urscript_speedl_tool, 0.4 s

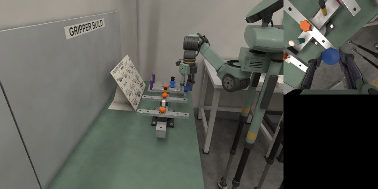R 241 432 929, 0 100 0, 82 0 57, 47. Base. Camera 644, -1 45 89, 100 1 0

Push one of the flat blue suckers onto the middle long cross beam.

speedl(in_tool([0.000, -0.001, 0.015, 0.00, 0.00, 0.00]), a=5)
rq_move(179)
set_base([0.000, 0.000, 0.000])
